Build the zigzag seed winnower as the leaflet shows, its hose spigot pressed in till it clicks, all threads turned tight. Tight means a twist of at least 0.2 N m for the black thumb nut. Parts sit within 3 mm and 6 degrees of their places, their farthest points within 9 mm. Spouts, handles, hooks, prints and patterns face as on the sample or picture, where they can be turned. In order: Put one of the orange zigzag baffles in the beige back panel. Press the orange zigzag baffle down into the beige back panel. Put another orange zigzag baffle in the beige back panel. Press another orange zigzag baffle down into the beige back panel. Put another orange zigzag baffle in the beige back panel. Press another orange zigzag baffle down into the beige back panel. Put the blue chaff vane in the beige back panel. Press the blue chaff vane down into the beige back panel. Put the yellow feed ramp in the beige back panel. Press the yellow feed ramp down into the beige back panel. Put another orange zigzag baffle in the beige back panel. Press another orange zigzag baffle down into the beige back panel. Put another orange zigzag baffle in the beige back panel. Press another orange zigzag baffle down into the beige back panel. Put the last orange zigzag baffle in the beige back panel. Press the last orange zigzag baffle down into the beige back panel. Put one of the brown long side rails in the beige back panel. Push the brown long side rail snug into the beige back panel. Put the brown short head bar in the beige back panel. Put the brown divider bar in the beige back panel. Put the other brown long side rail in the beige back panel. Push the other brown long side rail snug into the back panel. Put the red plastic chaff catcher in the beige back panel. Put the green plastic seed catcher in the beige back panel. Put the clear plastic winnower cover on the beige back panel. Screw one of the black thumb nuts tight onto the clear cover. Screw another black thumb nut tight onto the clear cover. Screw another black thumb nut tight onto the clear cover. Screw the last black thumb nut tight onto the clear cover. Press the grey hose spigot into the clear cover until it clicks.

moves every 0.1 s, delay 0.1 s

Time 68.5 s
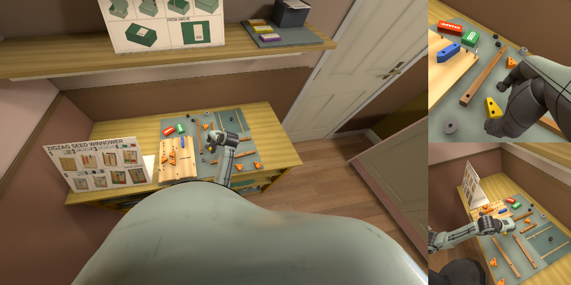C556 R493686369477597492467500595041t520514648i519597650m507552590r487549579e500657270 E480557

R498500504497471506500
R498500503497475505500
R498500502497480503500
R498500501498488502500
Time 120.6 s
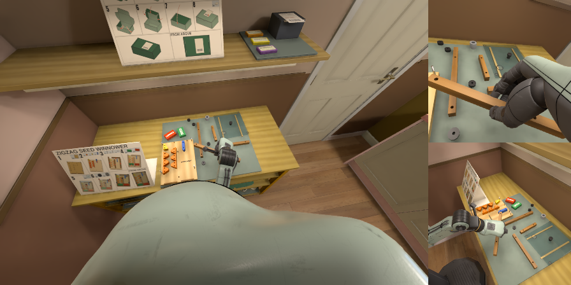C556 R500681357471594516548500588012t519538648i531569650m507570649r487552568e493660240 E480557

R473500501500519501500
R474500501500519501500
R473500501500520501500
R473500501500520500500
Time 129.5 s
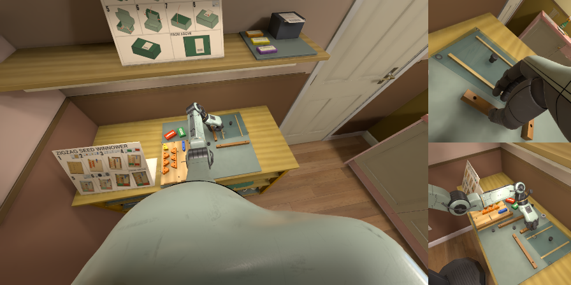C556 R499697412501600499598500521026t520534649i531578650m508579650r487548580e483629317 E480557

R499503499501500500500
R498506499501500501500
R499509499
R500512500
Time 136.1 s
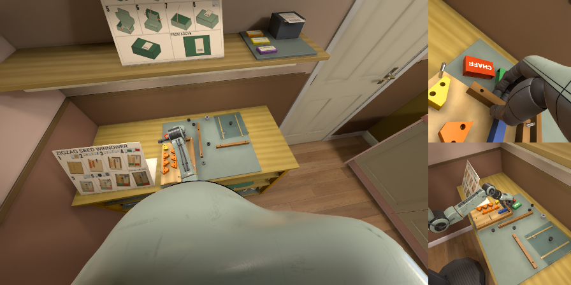C556 R439700391499600503483497599013t520541648i530573650m508573649r487552567e480652281 E480557

Rt501508498i500496499m500496499
R500499500499500500500t500499500i500499500m500499500
R500493500i500501500m500501500
R500487500
R501480496497500499500t500500499i500501500m500501500
R502476492493500499500t500499500i500502500m500501500
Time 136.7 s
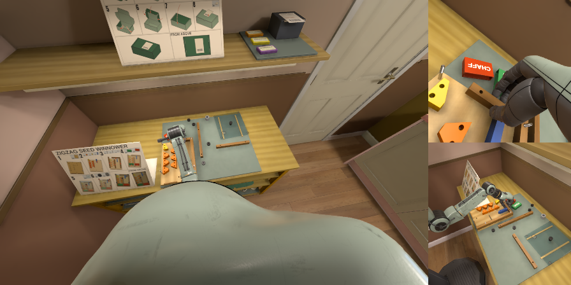C556 R439696391499600501483499599016t520539649i530575650m508574650r487552567e479652282 E480557

R503485490491500499500t500494500i500505500m500505500r500499503
R503497491490500498500t500493500i500505500m500506500r500499506
R502506495m500504500r500499506
R501511498t500497500r500499507
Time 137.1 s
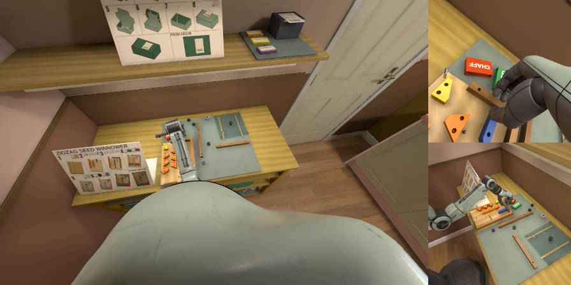C556 R440691387501599489483511598026t520534648i530579650m508580650r487551572e478650285 E480557

R501514499499500500500r500499506
R500514500r500498505
R500514500
R500517498
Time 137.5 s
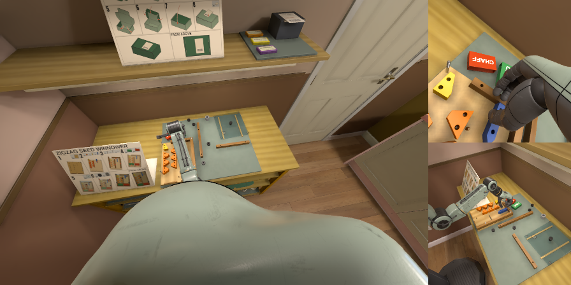C556 R440696387501599489483511598027t519532648i530578649m508579649r487549579e478650285 E480557

R500518497i501504501m500502501
R501516496i501506502m500504502
R501506496i502507503
R501497496i502508503m501506503
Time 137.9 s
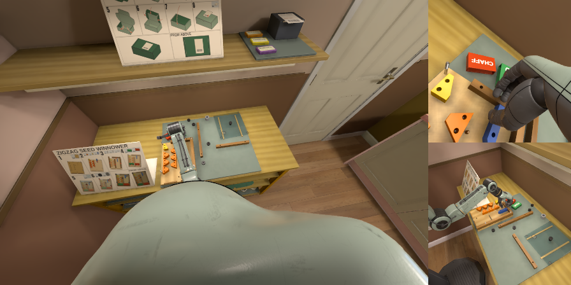C556 R440696388500600491483509598026t519532648i530576648m508578648r487548579e478651285 E480557

R500497498i502507502
Ri501505501
R500499499m500500499
Ri500501500m500499499
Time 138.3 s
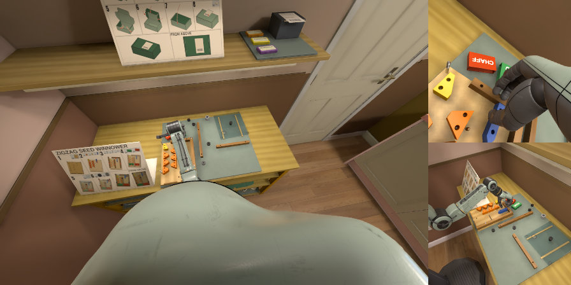C556 R440695386501599488483512598032t519532648i532583651m509582651r487548579e479650285 E480557

R500499500t500498500i499501500m500500499
R500494501t500496500i499501499m500503500
R501487501t500496500
R504481500
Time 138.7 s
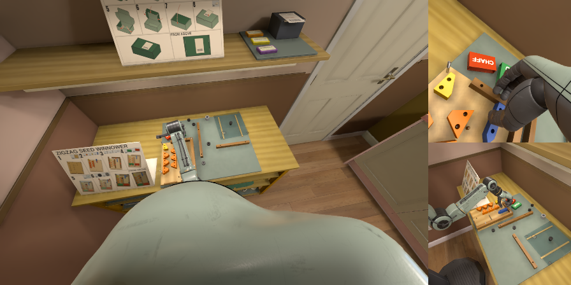C556 R440693386501599488483512598035t519529648i531585650m509583650r487548579e478650285 E480557

R509480499
R522486499501500500500
R535494499
R548499499502500500500
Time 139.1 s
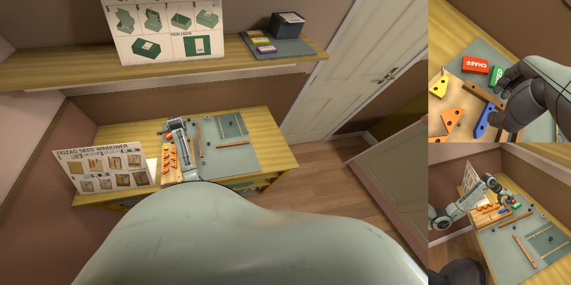C556 R447687386501599489483511598038t519528648i531585650m509585650r487548579e482651284 E480557

R556500499503500500500
R560501498502500500500
R560500498502501500500
R560500499503501500500
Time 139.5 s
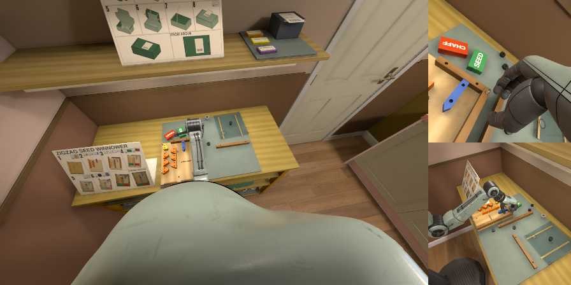C556 R472686385501600493483507598038t519528648i531585650m509585650r487548579e491654279 E480557

R559501499502500500500
R559502499502500500500
R559506498503500500500
R555516498
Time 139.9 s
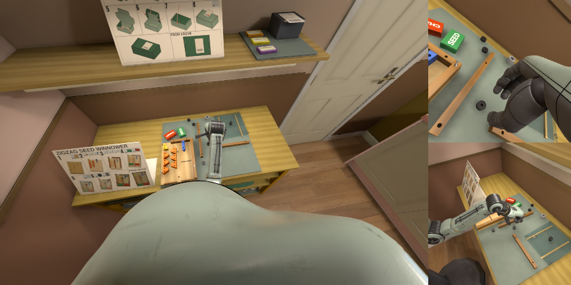C556 R498687385500600497483503599038t519528648i531585650m509585650r487548579e499655276 E480557

R548524499502501500500
R535522499
R521516499501500499500
R509508500
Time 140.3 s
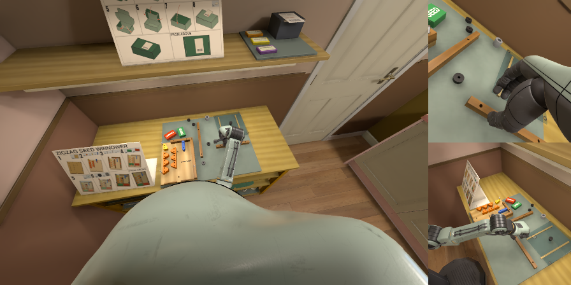C556 R517696384499600499484500599038t519528648i531585650m509585650r487548579e503655275 E480557

hold
R500500500
hold
R500502500t500502500i500498500m500498500
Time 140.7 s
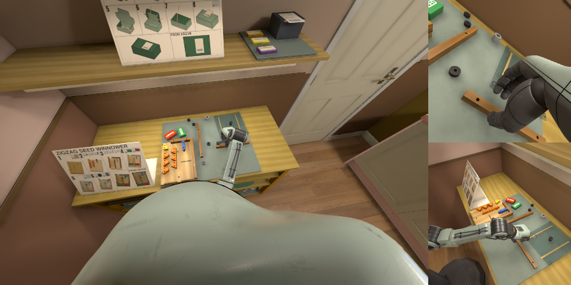C556 R518697384500600500484500599038t519528648i531585650m509585650r487548579e503655275 E480557

R500507499t500505500i500495500m500495500
R500513499i500495500m500495500
R500516500t500504500i500495500m500494500
R500515500t500503500i500495500m500494500
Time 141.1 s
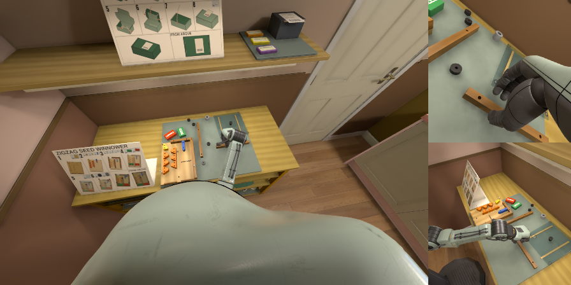C556 R518701384500600500484500599029t519532648i531580650m509580650r487548579e503655274 E480557

R500510500t500503500i500495500m500494500
R500505500t500504500i500495500m500494500
R500502500t500504500i500495500m500494500
Rt500504500i500495500m500494500
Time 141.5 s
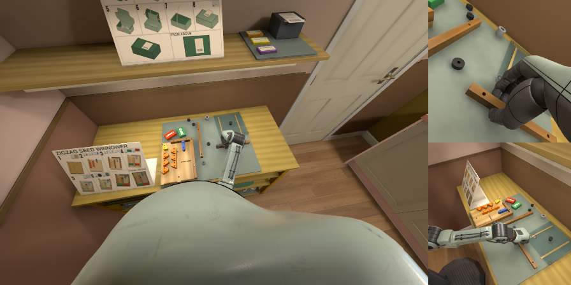C556 R518705384500600500484500599018t520536649i531574650m509573650r487548579e503655274 E480557

Rt500499500i500494500m500499500
Ri500494500
Rt500503500i500499500m499497499
Rt501513497i499497498m499493497r500500499
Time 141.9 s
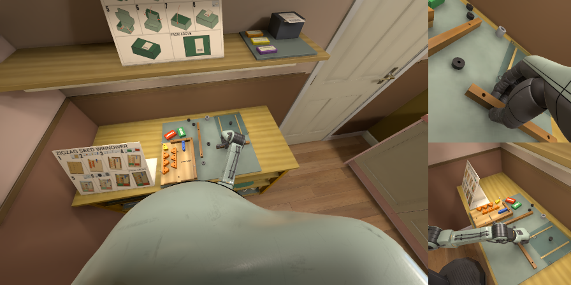C556 R518705384500600500484500599016t519534649i531569651m509571650r487548579e503655274 E480557

Rt502522494i498494497m499490496r500500496
Rt502525492i498490496m499488495
Rr500500496
Ri498489496m499487494r500500497
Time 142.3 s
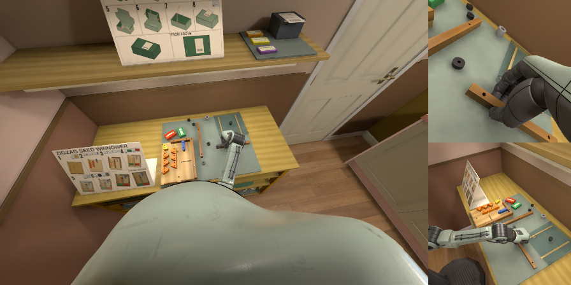C556 R518705384500600500484500599012t520538649i531570650m508569650r487548576e503655274 E480557

Rr500500497
Rr500501497
hold
R500499500r500501497
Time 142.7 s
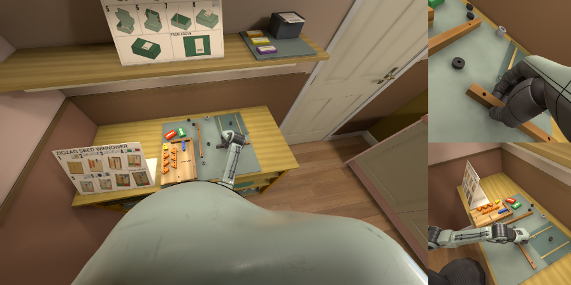C556 R518705384500600500484500599012t520538649i530570650m508569650r487549572e503655273 E480557

R500493500
R500485500r500501497
R498473498500499500500
R493463496500496500500
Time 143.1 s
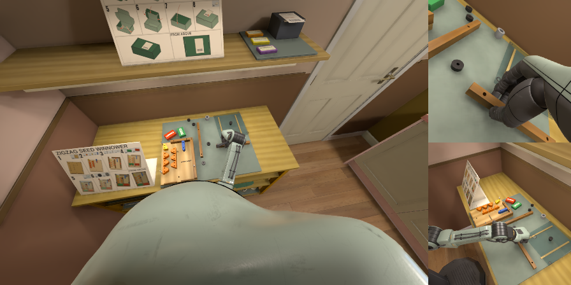C556 R518701384500600500483500599012t520538649i530569650m508569650r487550569e503655274 E480557

R482462489500489500500r499502499
R471468481499483500500
R459481473499476500500
R451491468499470501500
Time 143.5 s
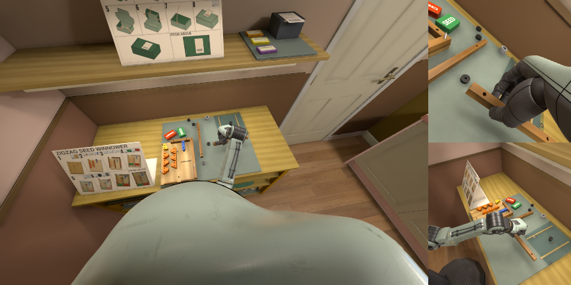C556 R509686378500600500465500594012t520538649i530569650m508569650r486552567e501656272 E480557

R448498465499468501500
R447500465499468501500
R447501465499468501500
R447500465499468500500
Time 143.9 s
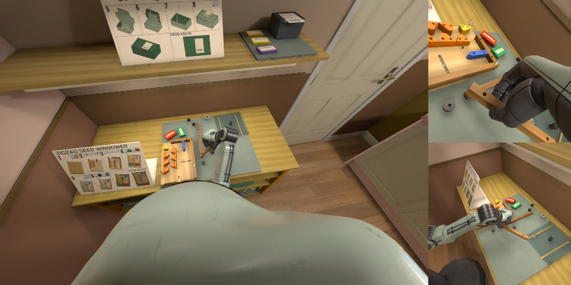C556 R486684363500600500426500568012t520538649i530569650m508569650r486552567e497657267 E480557

R447500465499468500500
R447501465499468501500
R447501464499468501500
R448500465499468501500
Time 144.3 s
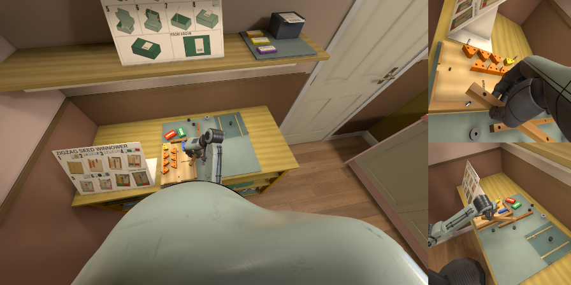C556 R463685348501600500403501526012t520538649i530569650m508569650r486552567e493658265 E480557

R454500469499472501500
R462501475499477501500
R475507484499485501500
R487514491499492501500
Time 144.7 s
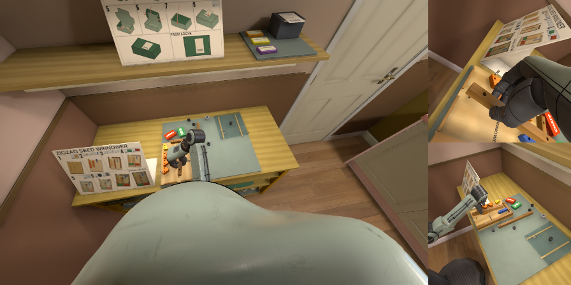C556 R445685336502600500401502488012t520538649i530569650m508569650r486552567e489658266 E480557

R495517496
R499515499
R500509500t501523492
hold
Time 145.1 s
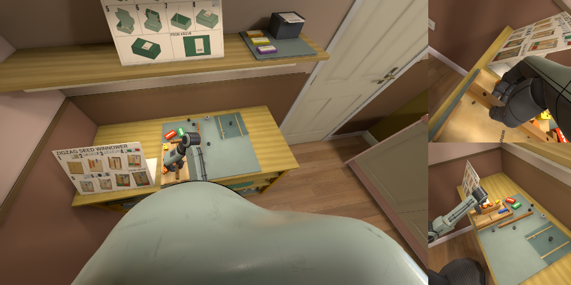C556 R443692335501600499401501483012t520538649i530569650m508569650r486552567e489658265 E480557

hold
hold
R500500500501499500500
R499501499502498501500
R498502499503499501500
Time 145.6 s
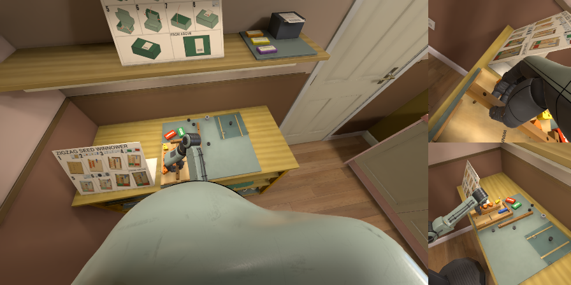C556 R443692335501600500402501482012t520538649i530570650m508569650r486552567e489658264 E480557

R499503499503499500500
R500507499
R500510500
R499510500
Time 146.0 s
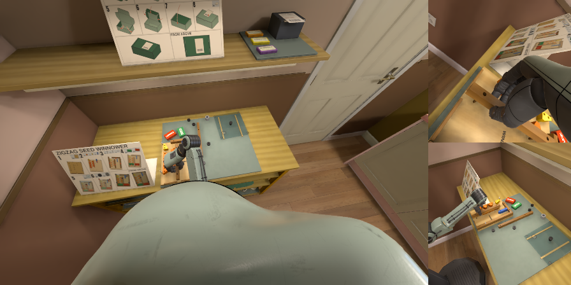C556 R443695335500600503402501481012t520538649i530570650m508569650r486552567e490658263 E480557

R498509500
R499509499
R499507500
R499505500
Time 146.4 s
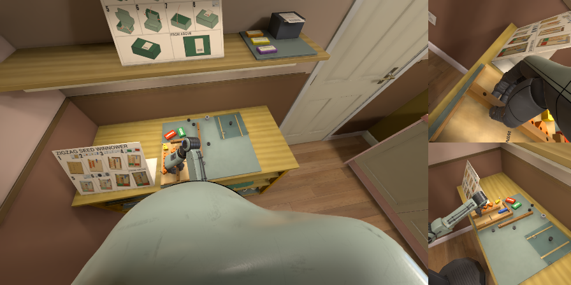C556 R442699335500600503402501481012t519538649i530569650m508569650r486552567e490658262 E480557

R499504500
hold
hold
Rt500523492
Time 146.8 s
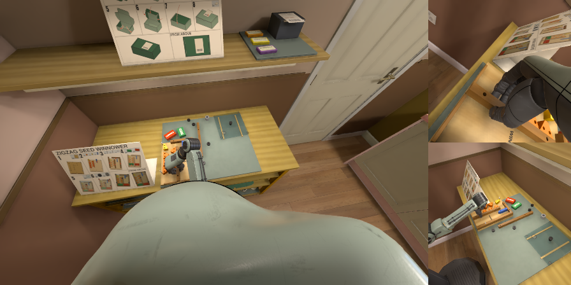C556 R442700335500600503402501481013t519537649i530569650m508569650r486552567e490658261 E480557

hold
Rt500518495i499493498m500491496
Rt500506499i500498500m500497499
R499499500t500499500i500501500m500501500
R500495500
R500489501500500499500i500501500m500501500
R501481504500502498500t500500499i500501500m500501500
R503477510500505498500t500498500i500503500m500503500
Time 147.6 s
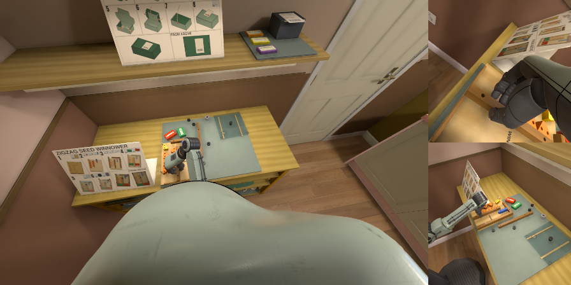C556 R442697335501600503402502482016t519536649i530571650m508570650r486552567e489658263 E480557

R505482520499509496500t500494500i500508500m500509500r500498505
R507491528498512493500t500495500i500508500m500509499r500499506
R507498527498511493500t500498500i500506500r501499506
R505504520499509495500t500501500m500503500r501499506
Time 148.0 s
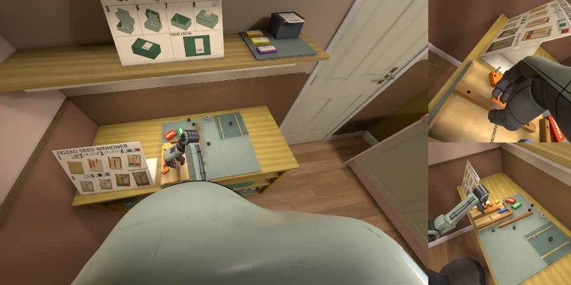C556 R445690344509600501401509496029t519531649i530578650m508579650r486551572e488656271 E480557

R502508510r500499505
R501510502r500498505
R500512499500500500500
R500514500
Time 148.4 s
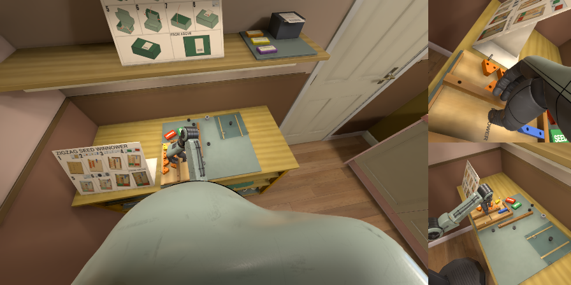C556 R446694348512599499401512502029t519532649i530580650m508580650r486549579e487656272 E480557

R500515500
R501516500
R502516500i500503501
R503514500i501505502
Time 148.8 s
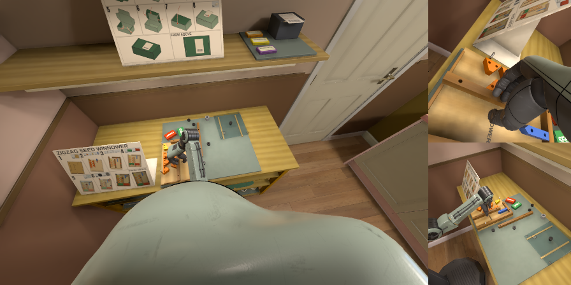C556 R445696349510599500401510502026t519532649i530576648m508577649r487548579e487656273 E480557

R503505500m501504502
R503496500i501507503m501505502
R502495500
hold
